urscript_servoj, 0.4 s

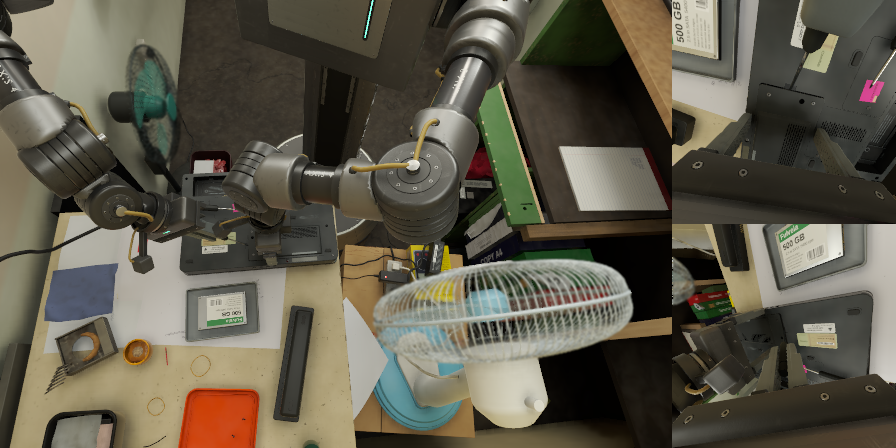R joints 96 26 -115 94 -42 27 -41, 503 -85 842, -24 51 -83, 35 -75 -56, 10. L joints 91 -1 -112 95 -68 -1 121, 454 9 768, 0 0 -100, -91 -42 0, 87. Torso joints 665. Base. Camera 681 157 1529, -38 -3 -92, -32 94 10
servoj([1.6671, 0.4619, -2.0007, 1.6475, -0.7403, 0.4757, -0.7076]) # right
rq_move(232) # right
servoj([1.5821, -0.0156, -1.9621, 1.6615, -1.1809, -0.0254, 2.1084]) # left
rq_move(53) # left
set_torso([0.665])
set_base([0.000, 0.000, 0.0000])

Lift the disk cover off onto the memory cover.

servoj([1.6616, 0.4634, -1.9971, 1.6429, -0.7332, 0.4865, -0.7106]) # right
rq_move(255) # right
servoj([1.5769, -0.0169, -1.9658, 1.6562, -1.1776, -0.0290, 2.1050]) # left
rq_move(62) # left
set_base([0.000, 0.000, -0.0004])
